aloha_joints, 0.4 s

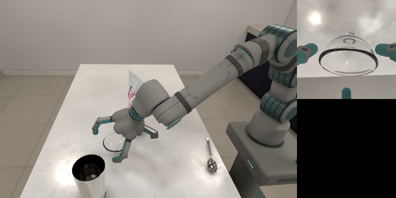R joints -19 17 21 81 -31 41 -5, 739 84 88, 47 -20 -86, 67 72 19, 126, tips 0 -73 179, 62 37 178, -63 37 178. Camera 687 632 647, -11 -83 -55, -99 10 5
[-0.331, 0.300, 0.369, 1.418, -0.547, 0.717, -0.087, 0.68, 0.000, -0.073, 0.179, 0.062, 0.037, 0.178, -0.063, 0.037, 0.178]

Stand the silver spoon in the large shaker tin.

[-0.348, 0.260, 0.378, 1.454, -0.555, 0.722, -0.066, 0.68, 0.000, -0.073, 0.179, 0.062, 0.037, 0.179, -0.062, 0.036, 0.178]
